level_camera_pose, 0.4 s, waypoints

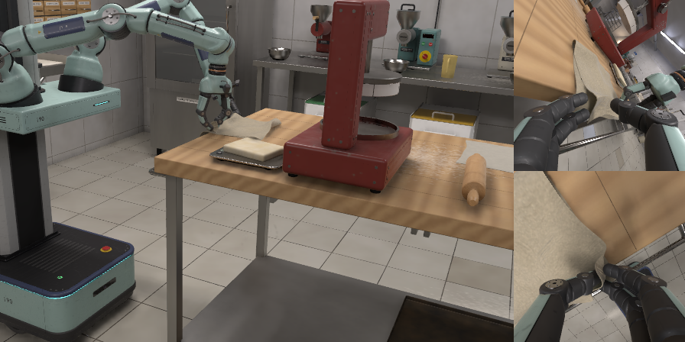R -130 481 1843, -5 100 -3, -87 -6 -49, 0, tips 0 -7 175, 15 15 175, -15 8 178. L -78 469 2053, 30 26 -92, -37 -85 -37, 36, tips 0 30 176, 15 -29 178, -15 -28 178. Camera 1384, 2 33 94, 100 -5 0
R467620711495600497413494451000t500500500i500500500m500500500 L480617763530526408463415463036t500500500i500500500m500500500

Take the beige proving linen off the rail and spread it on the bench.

R467621711494600497413494451000t500519490i500493497m500482491 L480620763534511407455415474036i500499500
